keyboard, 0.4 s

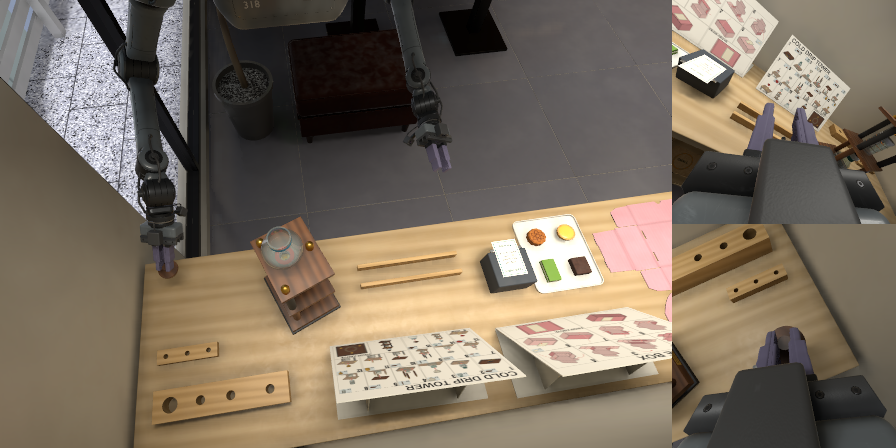R -467 1000 345, -7 71 -70, -100 0 10, 16. L 304 913 614, 16 13 -98, -87 -45 -20, 26. Base. Camera 1164, 0 90 43, 100 0 0

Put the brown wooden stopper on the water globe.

R> d59 r75 s7 k1 q3 x16
